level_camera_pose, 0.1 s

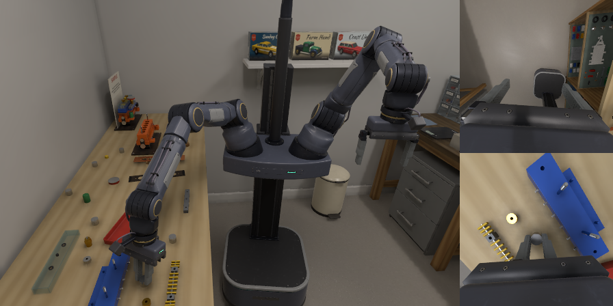R -233 670 526, -9 98 -19, -91 0 42, 22. L 418 376 671, 0 100 0, -100 0 7, 110. Base. Camera 697, 0 47 88, 100 -1 0
R442668381491598481409500542022 L604594418500600500400500507110 B500500500

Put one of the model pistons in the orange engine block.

R441665385491598481411500545014
